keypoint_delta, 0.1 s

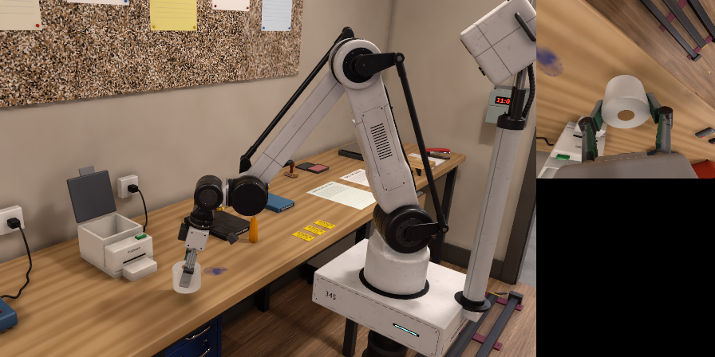R -195 675 1108, -25 97 -2, 10 0 -100, 73. Base. Camera 751, 1 33 94, 100 -4 0

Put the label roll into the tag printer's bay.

R455455535501500491499500510 B500500500
